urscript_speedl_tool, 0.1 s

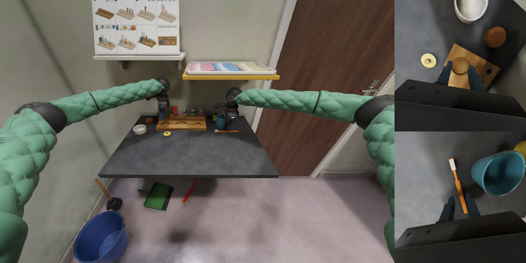R 197 457 711, -1 99 10, 0 -10 99, 26. L -237 420 767, -18 98 -1, -26 -4 97, 37. Base. Head 0 34. Camera 509, 0 58 82, 100 0 0

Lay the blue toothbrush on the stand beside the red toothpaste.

speedl(in_tool([0.000, 0.000, 0.000, 0.00, 0.00, 0.00]), a=5) # right
rq_move(194) # right
speedl(in_tool([-0.003, 0.015, 0.013, 0.15, -0.18, -0.65]), a=5) # left
rq_move(169) # left
set_base([0.000, 0.000, 0.00])
set_head([0.00, 0.00])
